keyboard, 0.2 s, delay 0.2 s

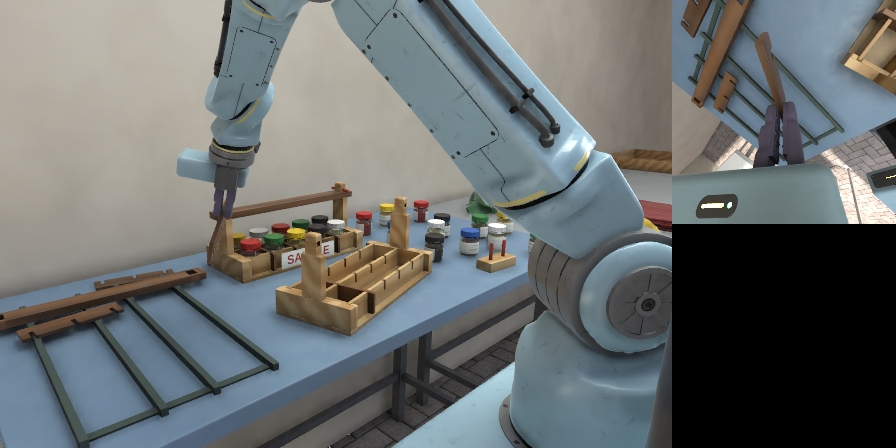R -182 185 775, -22 94 27, 97 21 8, 5. Base. Camera 383, 0 26 97, 100 0 0

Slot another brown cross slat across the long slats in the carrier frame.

> d46 r15 w25 k2 q11 l5 x5
